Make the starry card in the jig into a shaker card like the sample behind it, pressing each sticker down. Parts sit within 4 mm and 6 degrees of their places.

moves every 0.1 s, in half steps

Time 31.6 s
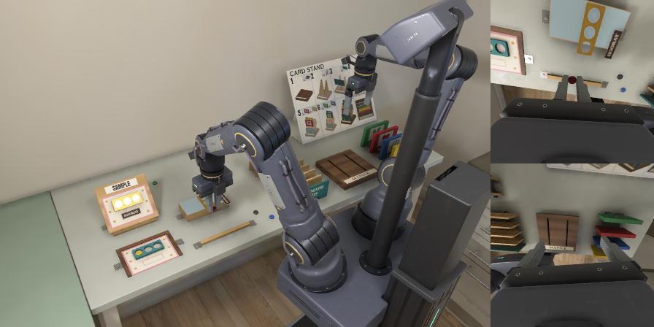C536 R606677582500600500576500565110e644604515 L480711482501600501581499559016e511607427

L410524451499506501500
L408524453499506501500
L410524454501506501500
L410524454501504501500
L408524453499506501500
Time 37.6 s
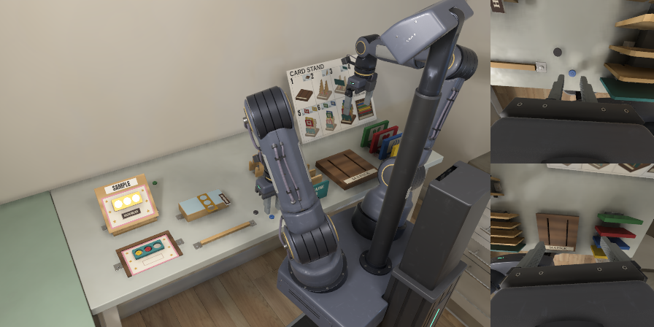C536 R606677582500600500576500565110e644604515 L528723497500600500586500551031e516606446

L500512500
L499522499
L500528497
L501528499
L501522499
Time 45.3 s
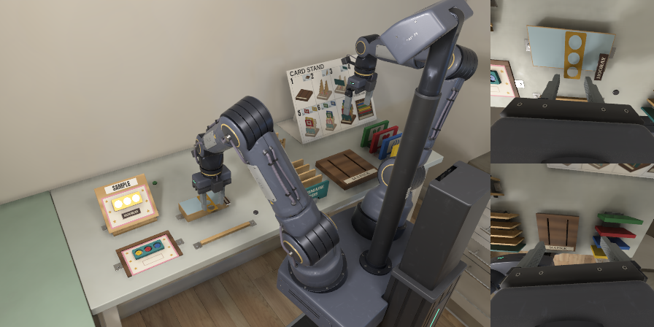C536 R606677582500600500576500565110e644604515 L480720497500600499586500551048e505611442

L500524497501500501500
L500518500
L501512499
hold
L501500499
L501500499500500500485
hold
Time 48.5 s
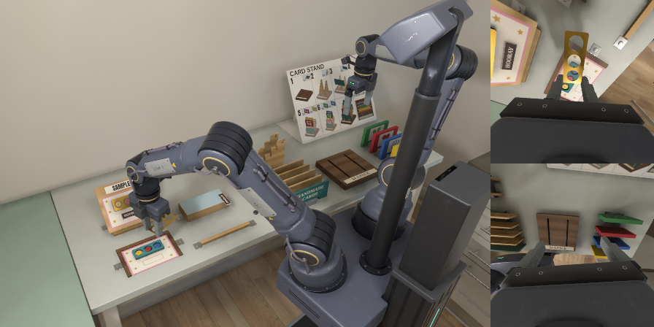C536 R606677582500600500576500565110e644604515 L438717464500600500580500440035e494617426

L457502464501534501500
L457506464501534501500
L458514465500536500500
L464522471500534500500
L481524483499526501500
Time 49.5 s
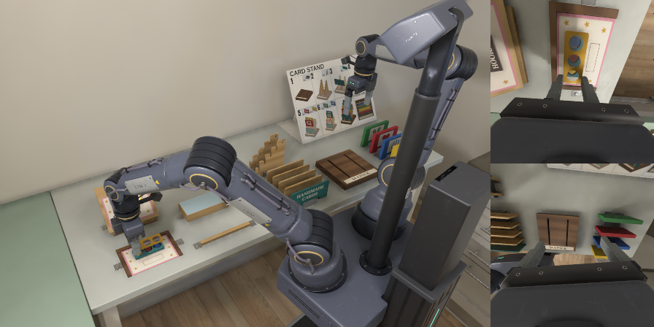C536 R606677582500600500576500565110e644604515 L427723455500600500552500414035e486624423

L501500501
L501508501
L500516500
L501520499
L501520499
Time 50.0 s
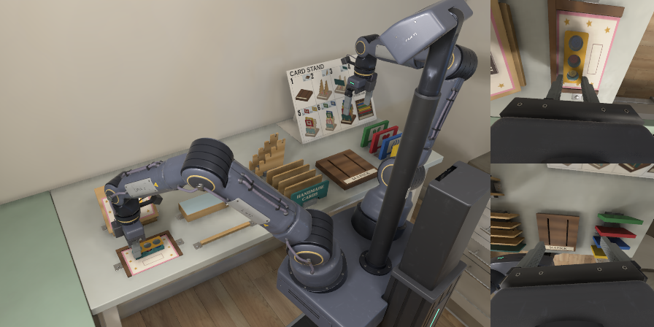C536 R606677582500600500576500565110e644604515 L427727455500600500552500414035e485625423

L501514499
L501508499499500499510
L501502499499500499508
hold
hold
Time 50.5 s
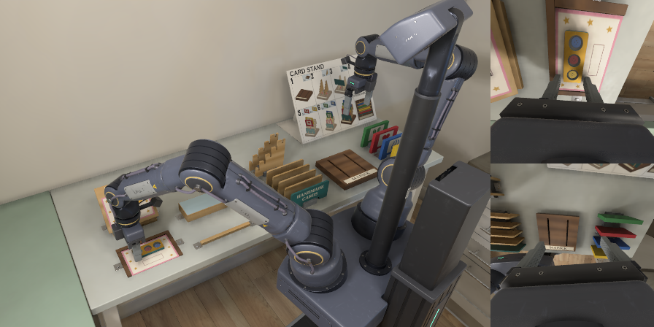C536 R606677582500600500576500565110e644604515 L427729455501600499552499414045e484627424

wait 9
L503498500
hold
hold
hold
L503492500501500501500
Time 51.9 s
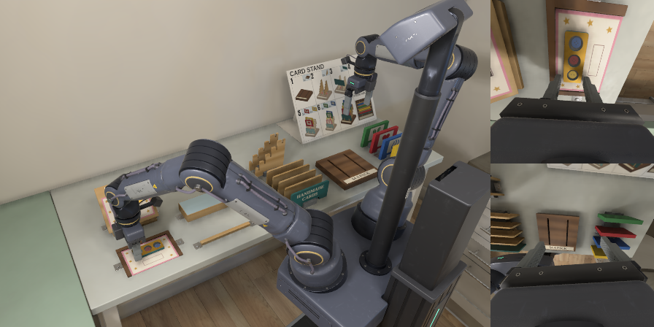C536 R606677582500600500576500565110e644604515 L427729455500600499552499414043e484626424

L507484501501500501479
L520484510501500501500
L534492519
L536498519
L532504515
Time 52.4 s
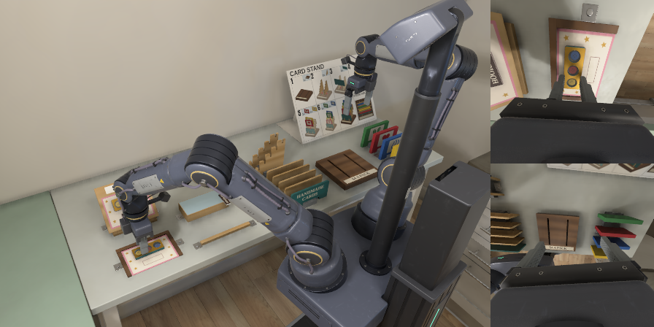C536 R606677582500600500576500565110e644604515 L433727458500600500552500414023e487623424

L520508510
L510510504
L503510500
L501508499
L501506499
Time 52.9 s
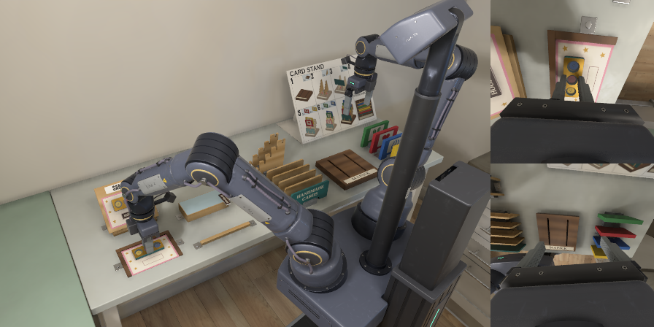C536 R606677582500600500576500565110e644604515 L435729460499600500552501414022e487623425

L501510499
hold
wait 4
L501500499
L503490497
L503478497
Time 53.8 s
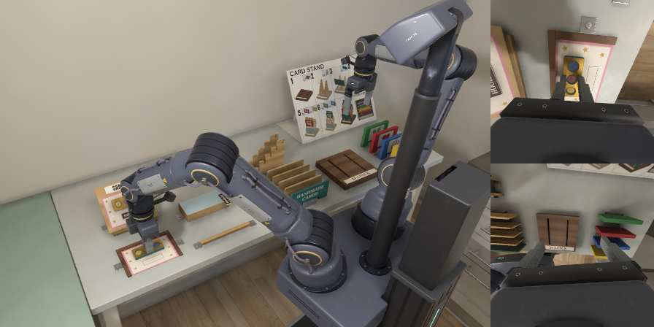C536 R606677582500600500576500565110e644604515 L435728460500600500552500414022e488623425

L506470503500496500507
L518466513500484500500
L531462525500470500500
L540464533500464500500
L542472537500464500500
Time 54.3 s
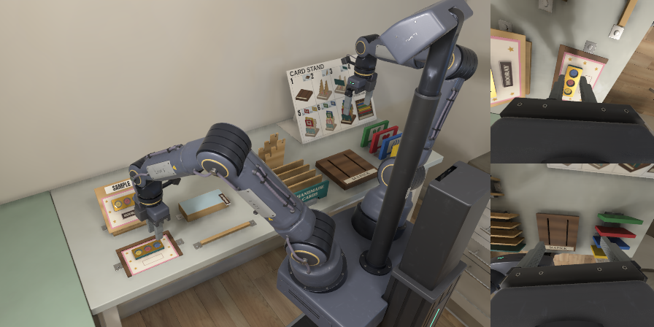C536 R606677582500600500576500565110e644604515 L442719466500600500569500428029e493617425

L543478539500464500500
L546480539500464500500
L546482539501464499500
L546484539501466499500
L546486539500466500500
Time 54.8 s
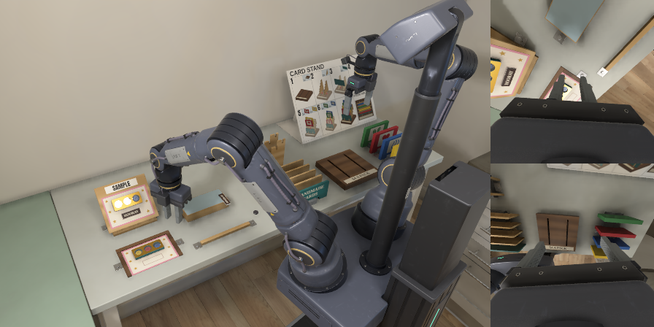C536 R606677582500600500576500565110e644604515 L454714477500600500589500455029e499613428

L546488539500464500500
L546490539500464500500
L547492540500464500500
L547494540500464500500
L547496540501464499500
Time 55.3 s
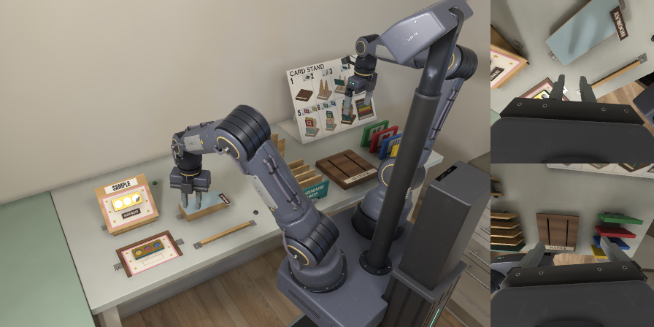C536 R606677582500600500576500565110e644604515 L467712488499600500599501488029e503611432

L546498539501466499500e502500515
L547500540500464500500e501500517
L547500540500464500500
L547498540500464500500
L546500539501464499500
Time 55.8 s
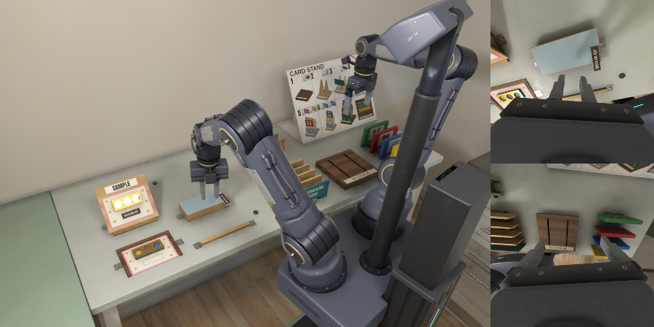C536 R606677582500600500576500565110e644604515 L480712500500600500598500522029e504611438

L546502539501464499500
L545506540501466501500
L543510539501466501500
L528514523500474500500
L513516509501482499500
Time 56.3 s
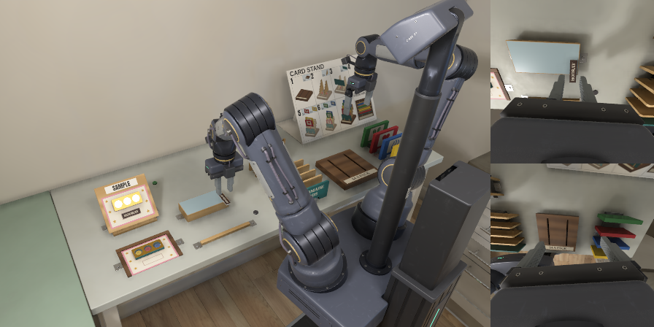C536 R606677582500600500576500565110e644604515 L490715509499600500587501549029e506611446

L506510503501490499500
hold
hold
hold
L499512499
L497524500
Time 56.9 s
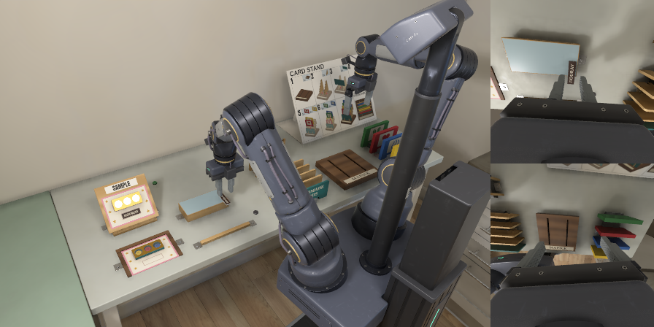C536 R606677582500600500576500565110e644604515 L490717509500600501586500551029e505612448

L497528500
L499526499
L500518497
L500510497
L500504497
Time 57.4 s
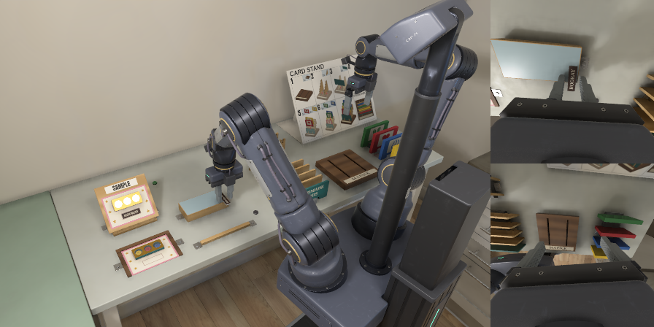C536 R606677582500600500576500565110e644604515 L489723509500600500586500551029e504613451

hold
hold
L500498500499500501483
hold
hold
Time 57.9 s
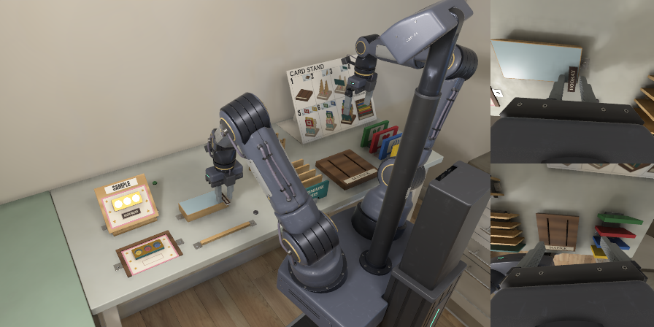C536 R606677582500600500576500565110e644604515 L489723509499600500586501551029e504614452

hold
hold
hold
L500498497
L498488496501502499500
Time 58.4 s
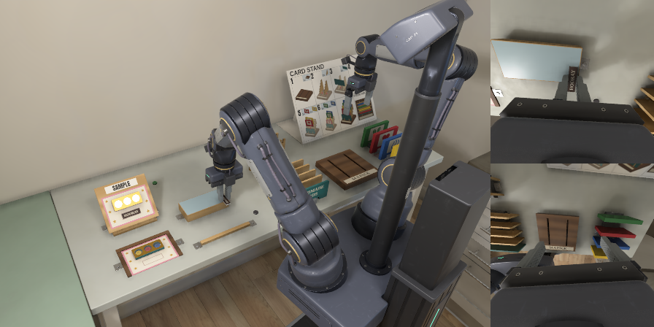C536 R606677582500600500576500565110e644604515 L489723509500600500586501551015e504614451

L497478492501506499496
L483476477500516500500
L470480462500528500500
L463486454500534500500
L462492452499536501500
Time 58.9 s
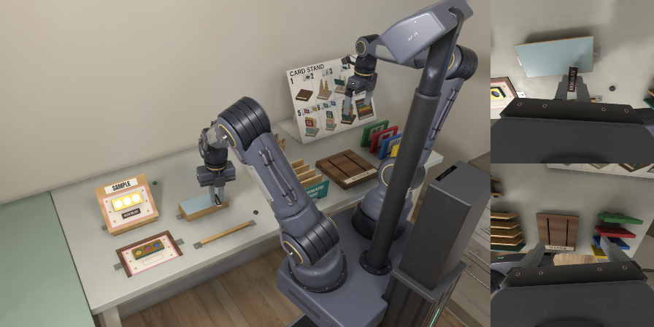C536 R606677582500600500576500565110e644604515 L482718501500600500595500531015e503612443

L461496451499536501500
L461498451500536500500
L462498452500536500500
L461498451500536500500
L461500451500536500500
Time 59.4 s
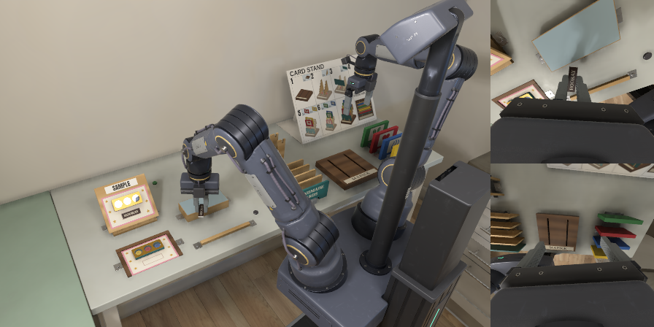C536 R606677582500600500576500565110e644604515 L471718488500600500600500497015e502612434

L462500452500534500500
L462498452500536500500
L461498451500536500500
L459498453499536501500
L459498453499536501500
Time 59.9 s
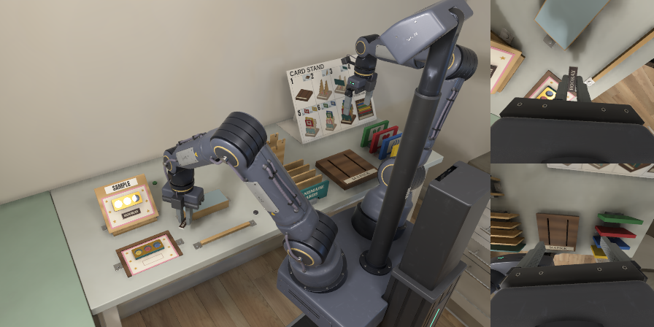C536 R606677582500600500576500565110e644604515 L460718475500600500593500464015e501612427

L462500452500536500500
L462502452500536500500
L462504452500536500500
L461506451500536500500
L462508452500536500500
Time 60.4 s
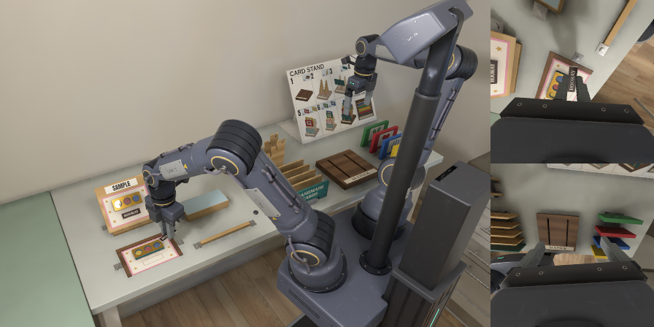C536 R606677582500600500576500565110e644604515 L449719462500600500576500435015e499614423

L463512454499536501500
L465518455500536503500
L467524459501534501500
L474520469500526500500
L485514478500518500500
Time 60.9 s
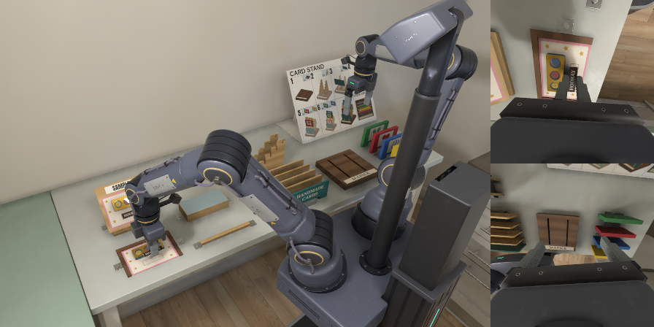C536 R606677582500600500576500565110e644604515 L440724452500600500553500415015e494618420

L494506489500510500500
hold
hold
L503508500
L506518500500498503500
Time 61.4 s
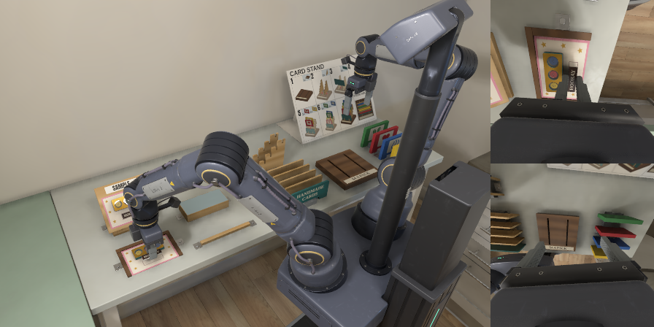C536 R606677582500600500576500565110e644604515 L440726451500600500551500414015e493619419

L506520500
L503518500500498500500
L503514500
L501508499500500500510
L501502499500500500504
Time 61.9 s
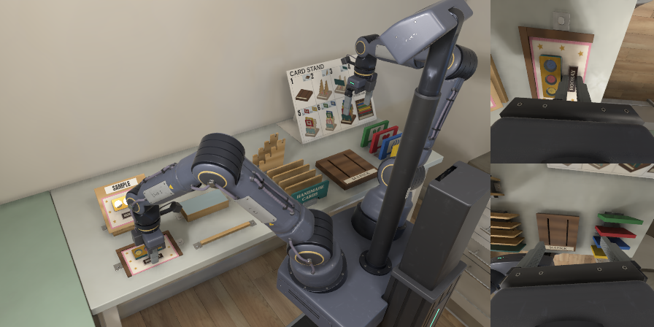C536 R606677582500600500576500565110e644604515 L440730451500600500552500415015e491620420

hold
hold
hold
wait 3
L503490500
L503482500
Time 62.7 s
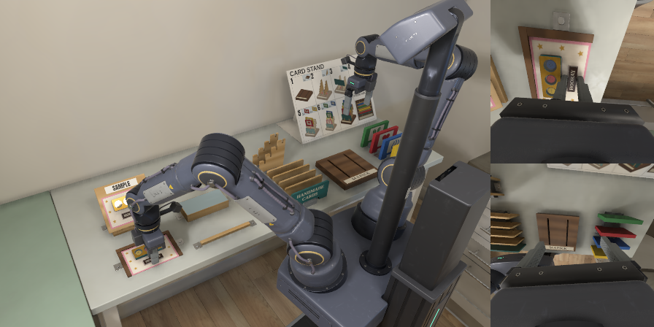C536 R606677582500600500576500565110e644604515 L441730451500600500552500415019e491620420

L500484500
L499490499
hold
hold
L503498500501500501487
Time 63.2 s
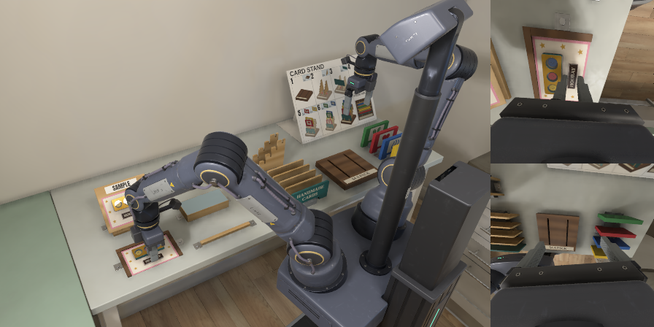C536 R606677582500600500576500565110e644604515 L440728451500600500552500415019e492619420

hold
L501498499
hold
hold
hold
L501500499
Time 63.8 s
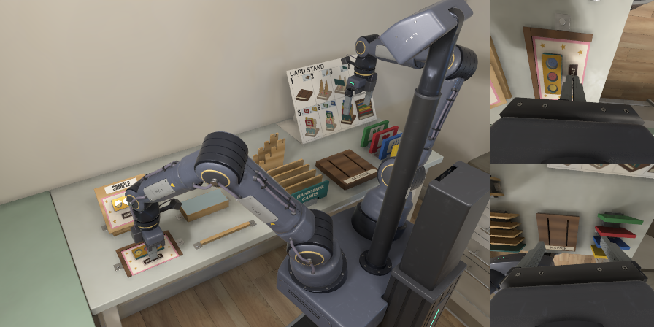C536 R606677582500600500576500565110e644604515 L440728451499600500552501415002e492619419

L501506499
L501512499
L501514499
L501510499
L503508500
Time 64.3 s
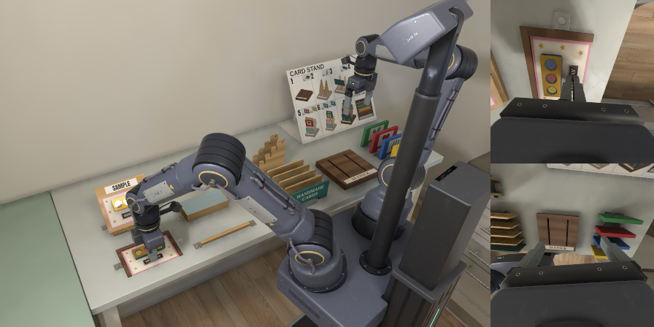C536 R606677582500600500576500565110e644604515 L440730451499600500552501415002e491620420

L503510500
hold
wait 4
L501500499
L503484500500500497540
L503456500501500499540
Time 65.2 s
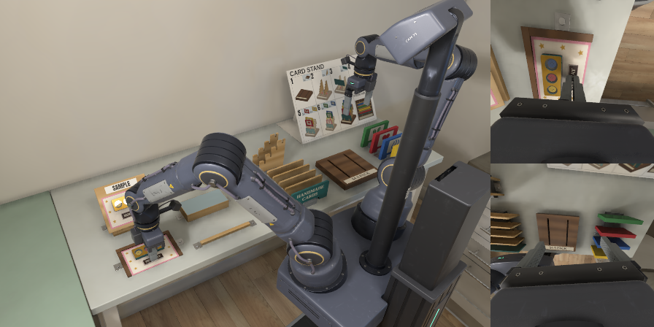C536 R606677582500600500576500565110e644604515 L440728451500600500552500415002e492620420

L501428499501500501540
L501418499500500500540
L501422501500500500540
L500442500500500500540
L501466499500500500540
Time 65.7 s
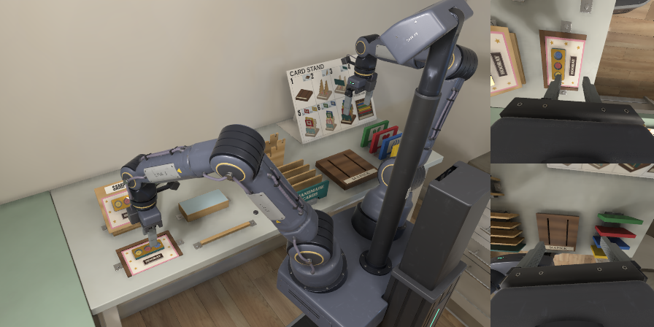C536 R606677582500600500576500565110e644604515 L440709451500600501552501415043e500614417

L501484499500500500540
L501494499500500500540
L501498499500500500536
L501500499
hold
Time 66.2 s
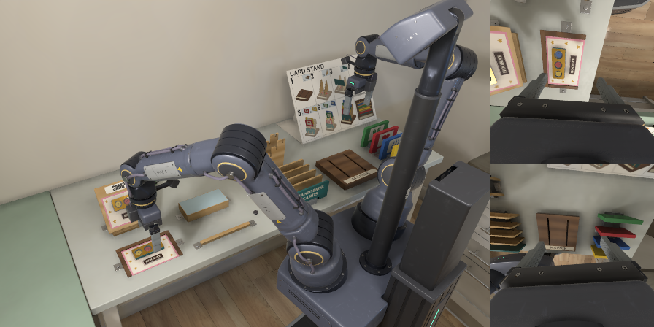C536 R606677582500600500576500565110e644604515 L440708451500600500552500415100e501613417

hold
hold
hold
hold
hold
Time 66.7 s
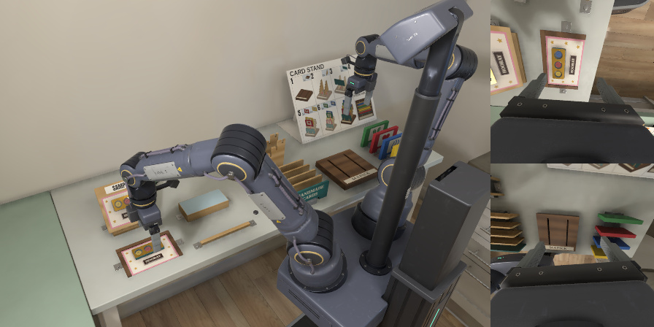C536 R606677582500600500576500565110e644604515 L440708451500600500552500415100e501613417

hold
hold
hold
hold
hold
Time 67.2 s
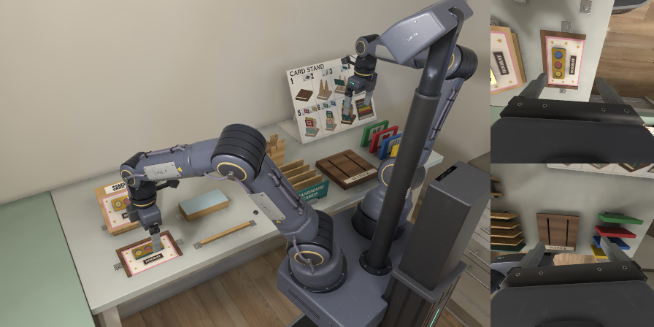C536 R606677582500600500576500565110e644604515 L440708451500600500552500415100e501613417

done
